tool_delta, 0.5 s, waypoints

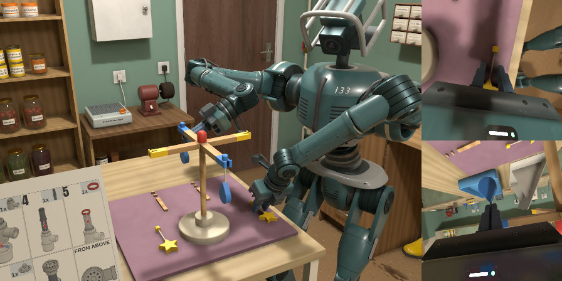R -72 405 1047, -81 51 -28, 33 1 -94, 2. L 136 610 1018, -25 87 43, 90 4 44, 25. Base. Camera 639, -1 36 93, 100 1 0

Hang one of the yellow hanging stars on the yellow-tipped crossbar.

R500500500500500500525 L500500500500500500475 B500500500
